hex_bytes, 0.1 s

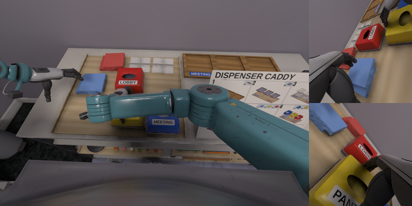R -124 490 272, 15 99 3, 5 -4 100, 96, tips 15 -25 115, 21 113 120, 4 114 121. L -379 441 328, 0 100 0, -65 0 -76, 96, tips 15 28 113, 21 -121 114, 4 -122 115. Base. Camera 565, 0 86 51, 100 0 0

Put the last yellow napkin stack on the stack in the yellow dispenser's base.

7F78028047FD81E7FF000800800800800800800800800800800800800800800800000800800800800800800800800800800800800
